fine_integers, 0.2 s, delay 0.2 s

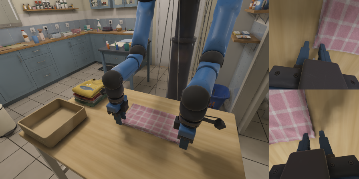R 609 -133 834, -8 0 -100, 100 0 -8, 26. L 609 158 833, -8 0 -100, -100 1 8, 26. Base. Camera 973 153 1284, -74 -41 -53, -46 89 -5
60858,-13297,83435,-21814,-21832,831,2633,60911,15822,83317,21736,-21872,-820,2561,0,0,0

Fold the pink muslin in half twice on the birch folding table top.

60519,-13195,85043,-22186,-22191,107,2633,60519,15648,84975,22108,-22235,-125,2561,8,-6,-1
